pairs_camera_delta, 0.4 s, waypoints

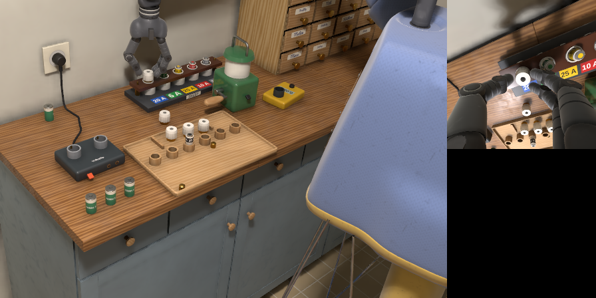R -237 -248 1813, -10 82 57, 96 -8 28, 31, tips 0 -27 177, 15 26 178, -15 26 178. Camera 1817, 9 -82 -57

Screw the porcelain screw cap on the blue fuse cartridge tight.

position x=+0 y=+3 z=+0 rotation rx=+5.1 ry=-40.8 rz=-28.3 thumb thumb_x=+0 thumb_y=+0 thumb_z=+0 index index_x=+0 index_y=-1 index_z=+0 middle middle_x=+0 middle_y=-1 middle_z=+0
